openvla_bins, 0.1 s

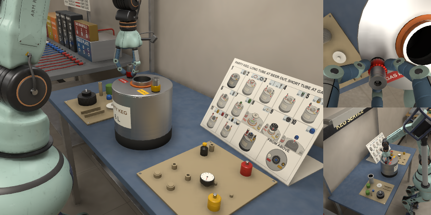R -117 -138 1041, -1 90 44, -38 40 -83, 27, tips 0 -20 147, 19 11 148, -19 11 147. Base. Camera 556, 1 -90 -43

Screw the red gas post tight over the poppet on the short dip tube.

128 128 128 128 128 128 21 128 128 128 127 127 127 130 127 127 128 128 128
